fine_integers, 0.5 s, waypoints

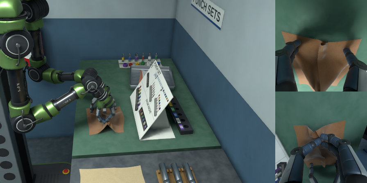R 428 -115 887, 0 0 -100, -100 -2 0, 0, tips 0 -7 143, 12 6 144, -12 6 144. L 423 64 836, 0 0 -100, 100 1 0, 119, tips 0 70 145, 12 -62 147, -12 -70 146. Base. Camera 380 -1304 1798, 15 84 -52, 99 -15 4
42765,-11479,88673,22352,-22003,-29,0,0,-720,14253,1152,600,14427,-1152,599,14442,42338,6363,83639,-22030,-22339,35,11884,0,7032,14498,1152,-6172,14730,-1152,-6953,14597,0,0,0

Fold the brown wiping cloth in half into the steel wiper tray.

42693,-11451,88602,22219,-22068,-101,0,0,866,13420,1151,-686,13827,-1151,-554,13906,42167,6392,83265,-22041,-22328,-68,12610,0,7503,14551,1151,-8200,14418,-1152,-7486,14677,4,2,1
